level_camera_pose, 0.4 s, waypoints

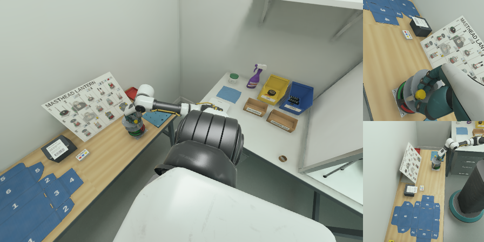R -272 582 422, 1 100 1, -100 1 0, 20, tips 14 29 124, 24 64 125, 6 65 125, -10 42 57, -22 41 52. Base. Head -69 54. Camera 1553, 0 81 59, 100 0 0
R432645356501600501400501500020t500500500i500500500m500500500r500500500l500500500 B500500500 E500500

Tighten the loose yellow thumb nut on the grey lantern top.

R431645355500600500428501430020r500500502l501500501
